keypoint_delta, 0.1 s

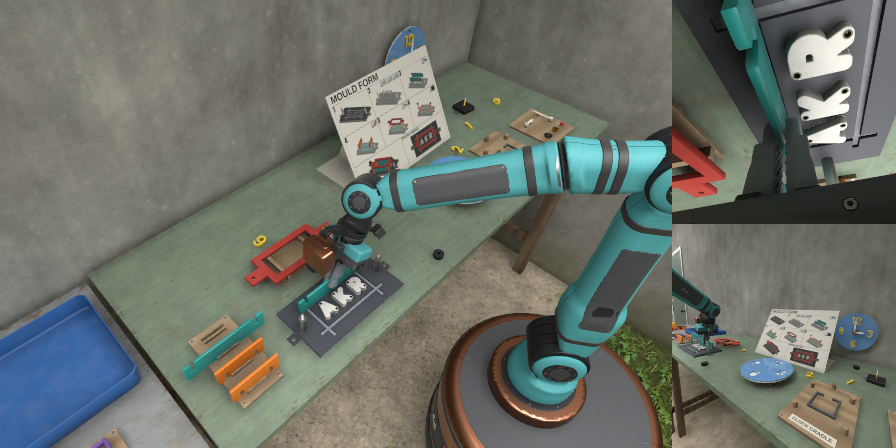R -2 866 650, -32 90 -29, 70 1 -72, 5. Camera 910, 1 72 69, 100 -1 0

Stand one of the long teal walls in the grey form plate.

R500502500504499497497499504
